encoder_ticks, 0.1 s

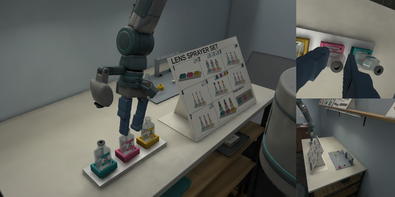R joints -33 49 108 40 23 2, 450 350 118, -7 26 -96, 10 96 25, 29. Torso joints 321. Base. Camera 2 714 532, 61 -63 -48, -72 -70 -1
1669,2601,3273,2498,2313,2069,29,321,0,0,2048

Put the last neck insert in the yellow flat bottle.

1680,2575,3273,2462,2341,2105,29,322,0,0,2048
